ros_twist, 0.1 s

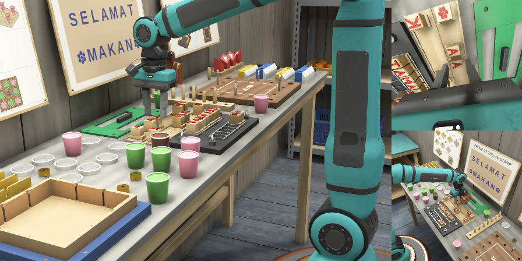R 597 -78 53, 0 0 -100, 100 -6 0, 39. Camera -34 1165 455, 36 -88 -31, -93 -38 -1

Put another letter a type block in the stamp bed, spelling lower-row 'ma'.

twist: {linear: {x: 0.007, y: -0.003, z: -0.040}, angular: {x: 0.00, y: 0.00, z: 0.00}}
gripper: {position: 0.039}
